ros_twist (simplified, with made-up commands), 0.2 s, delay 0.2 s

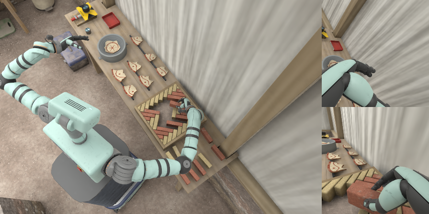R 572 -155 930, -24 59 -77, 93 37 0, 11, tips 13 24 105, 13 56 105, 5 38 53. L 378 332 1322, 56 -82 -10, -74 -55 38, 81, tips 13 10 103, 18 -89 104, 3 -89 105. Base. Camera 20 -487 2343, 30 26 -92, 65 -76 0

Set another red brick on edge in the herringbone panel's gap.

right_twist: {linear: {x: 0.030, y: 0.113, z: -0.033}, angular: {x: 0.00, y: 0.00, z: 0.21}}
right_gripper: {position: 0.000}
right_thumb: {thumb_x: 0.000, thumb_y: 0.000, thumb_z: 0.000}
right_index: {index_x: 0.000, index_y: 0.000, index_z: 0.000}
right_middle: {middle_x: 0.000, middle_y: 0.000, middle_z: 0.000}
left_twist: {linear: {x: 0.000, y: 0.005, z: -0.001}, angular: {x: 0.00, y: 0.00, z: 0.00}}
left_gripper: {position: 0.081}
left_thumb: {thumb_x: 0.000, thumb_y: 0.000, thumb_z: 0.000}
left_index: {index_x: 0.000, index_y: 0.000, index_z: 0.000}
left_middle: {middle_x: 0.000, middle_y: 0.000, middle_z: 0.000}
cmd_vel: {linear: {x: 0.000, y: 0.000}, angular: {z: 0.00}}
